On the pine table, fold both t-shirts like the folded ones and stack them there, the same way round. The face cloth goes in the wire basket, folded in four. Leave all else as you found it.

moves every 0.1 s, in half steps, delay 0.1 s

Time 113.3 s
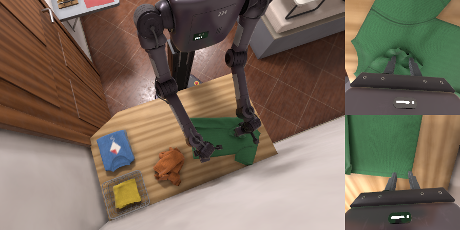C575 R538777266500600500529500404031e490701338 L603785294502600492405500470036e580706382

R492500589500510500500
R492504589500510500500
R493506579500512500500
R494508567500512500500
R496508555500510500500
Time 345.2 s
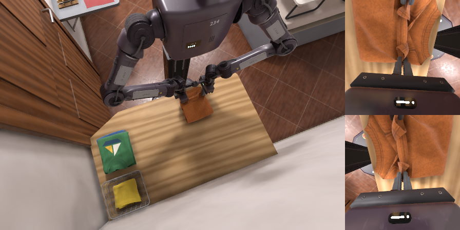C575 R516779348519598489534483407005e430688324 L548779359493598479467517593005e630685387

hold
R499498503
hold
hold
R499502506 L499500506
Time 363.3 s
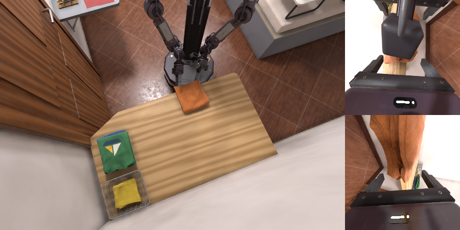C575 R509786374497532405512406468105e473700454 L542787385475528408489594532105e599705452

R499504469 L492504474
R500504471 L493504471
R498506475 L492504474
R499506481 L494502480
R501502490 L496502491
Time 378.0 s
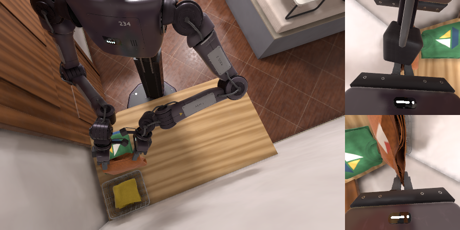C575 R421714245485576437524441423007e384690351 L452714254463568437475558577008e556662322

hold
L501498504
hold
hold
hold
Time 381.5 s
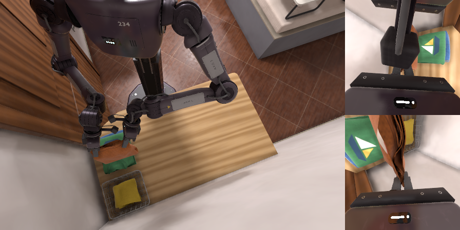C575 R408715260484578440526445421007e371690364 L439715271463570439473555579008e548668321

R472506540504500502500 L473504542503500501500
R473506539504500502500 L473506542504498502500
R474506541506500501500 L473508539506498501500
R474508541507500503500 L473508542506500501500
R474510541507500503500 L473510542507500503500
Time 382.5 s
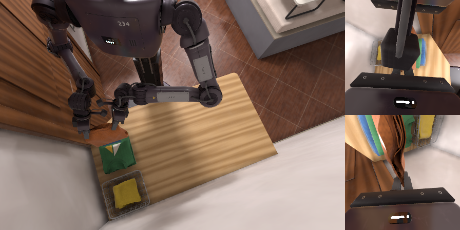C575 R393720282482583447529453417007e364688388 L424720292461574445471546584008e536675319

R479518540508500504500e509498535 L479518540507500503500
R481514532e511498531 L481514532
R487510523504502502500 L488510522504502502500
R494504513 L494504513
hold
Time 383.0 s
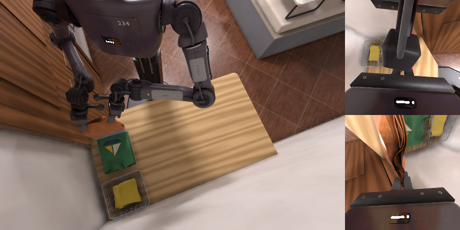C575 R388725291480586452530459414007e366687397 L418725301460576450470541586008e530677319

R501500502
hold
hold
hold
L502500503
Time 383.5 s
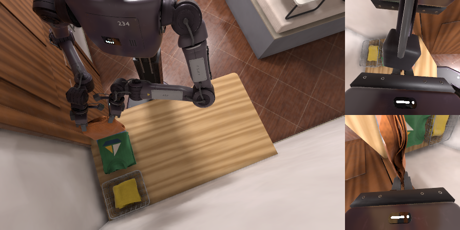C575 R387725291480586453530459414007e366687397 L418725302459577450471541586008e530677320

R504498502
hold
hold
hold
hold
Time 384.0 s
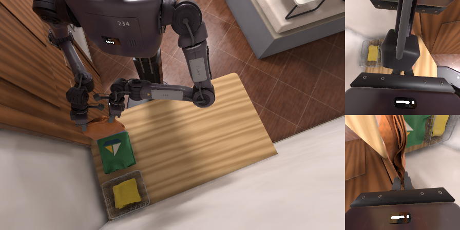C575 R388725291480586453530459414007e365687397 L418725302459577450471541586008e530677320

hold
hold
hold
hold
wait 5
R503502498 L503504498
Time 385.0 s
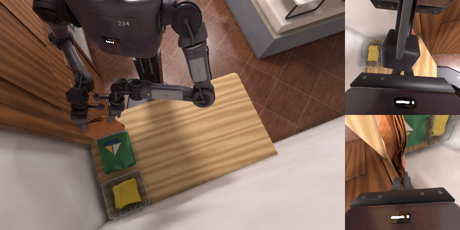C575 R388725291480586453530459414007e365687397 L418725302459577450471541586008e530677320

R504508492503500501500 L503510493503498501500
R503514486506500501500 L504516488506498501500e504510514
R505518482507500503500 L506518484507500503500e508510516
R507518481507500503500 L508518480507500503500e512512521
R508516480507500503500 L508516480507500503500
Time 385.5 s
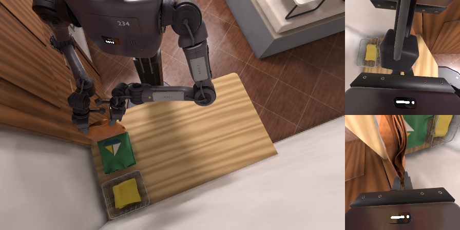C575 R388729288479587456530463412007e367689393 L419729298459578453469537588008e531679322

R510514479507500503500 L508514480507500503500
R510512479507500503500 L510514479508500504500
R511510476508500502500 L512512478508500504500
R512510475508500502500 L513510477508500502500
R512510475507500503500 L511510476508500502500
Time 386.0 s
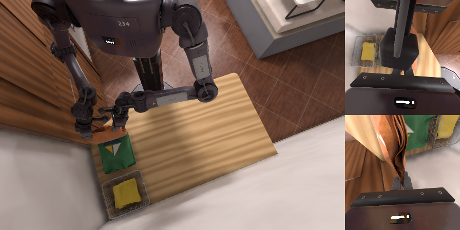C575 R391733281477590462531470410007e368691383 L421733291457580458469530590008e533681327

R512510478507500503500 L511512476507500503500
R510512479507498503500 L510512479507500503500
R510514479507498503500 L510514479507500503500
R510514479507500503500 L510514479507500503500
R510514479506500501500 L512514478507500503500
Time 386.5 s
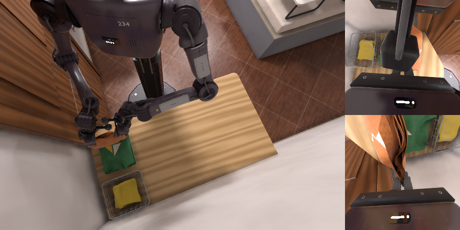C575 R393737274475591468532476408007e371692373 L424737285455582463468524592008e533683329

R510514479506500501500 L510516479507500503500
R510516479507500503500 L510516479507500503500
R511516481507500503500 L508516480507500503500
R509516482506500501500 L508516480506500501500
R509516482506500501500 L509516482506500501500
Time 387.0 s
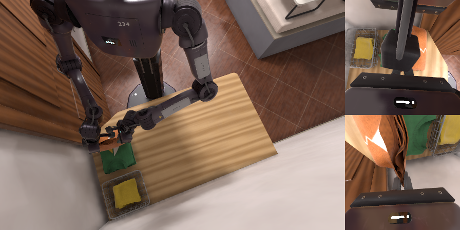C575 R396742267473592473532482407007e376692365 L426742278454583468468517593008e533683328

R509516482507500503500 L509516482507500503500
R508518483507500503500 L509518482507500503500
R509518482507500503500 L508520480507500503500
R508518480507500503500 L509520482507500503500
R508518483506500501500 L508518483507500503500
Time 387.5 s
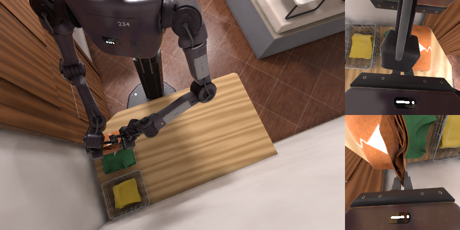C575 R398747262471593479533489406007e382692357 L429747272452584473467511594008e531682327

R508518483506500501500 L508518483507500503500
R506518484507500503500 L506518484507500503500
R506516487 L506516487
R504510492503500501500 L506510491503500501500
R502504499 L503504498
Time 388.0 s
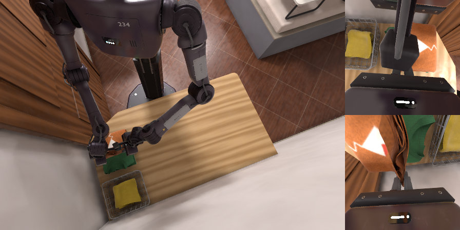C575 R400753257470594484533494406007e388690350 L431753267450584478467506594008e529682325

hold
R499498503
hold
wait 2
R498498501
hold
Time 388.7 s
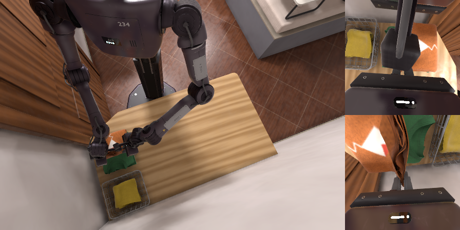C575 R400753256470594484533494406007e389690349 L431753267450584478467505594008e528682325

hold
hold
R502502499501500502500 L502502499501500502500
R501508494504500502500 L501508494503500501500
R503512491 L503512491504500502500
R506516487504500502500 L506516487504500502500
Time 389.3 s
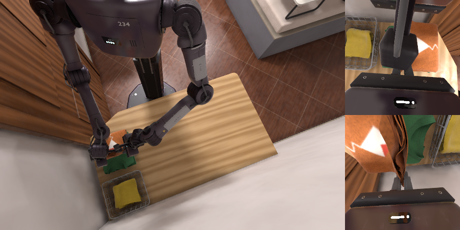C575 R400754255469594485533496406007e390690348 L431754266450584479467504594008e528682325

R506518487506500501500 L507518486506500501500
R507516488506500501500 L506518487506500501500
R505516489 L505518489504500502500
R505518489504500502500 L505518489504500502500
R502518489504500502500 L507518488504500502500
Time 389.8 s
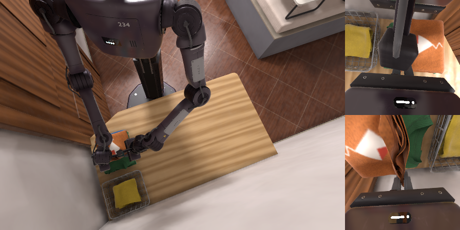C575 R402760251467594489533500405007e395687341 L432760262448584483468500595008e524682323

R505518489503500501500 L505518489504500502500
R504514492503500501500 L504514492
R503508498 L504510495503500501500
R501504502 L502504499
R499500503
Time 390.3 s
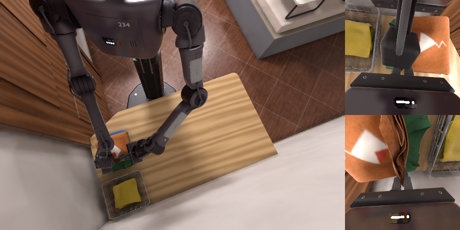C575 R403764248467594492533503406007e400683336 L434764259447584485468496595008e521681321

L499498503
hold
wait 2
R499498503500500500513 L499498503500500500512
hold
hold
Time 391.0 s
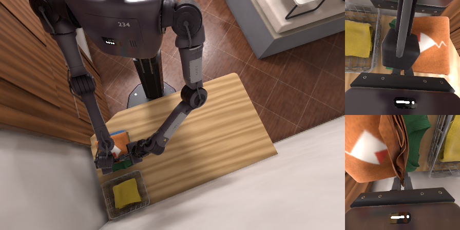C575 R403764248467594491533503406007e400683335 L433764259447584485468496595008e520681320

L501498502
hold
hold
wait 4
R498496504 L499498503
hold
